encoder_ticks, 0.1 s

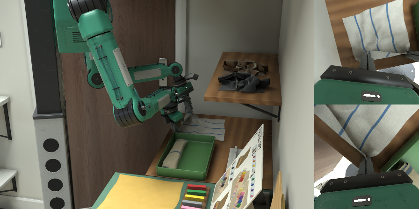R joints 18 15 -65 90 16 -70 35, 431 17 819, 22 17 -96, 47 -88 -5, 2. L joints -1 -4 -4 98 6 -77 -42, 525 158 876, 33 -19 -92, -69 -72 -10, 2. Torso joints 882. Base. Camera 113 -1744 1629, 12 93 -35, 99 -13 -1
2252,2219,1313,3070,2228,1256,2449,2,2040,1998,2008,3159,2115,1171,1568,2,882,0,0,2048

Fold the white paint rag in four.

2252,2219,1313,3067,2229,1256,2449,0,2002,2002,2024,3188,2128,1215,1572,0,882,0,0,2048
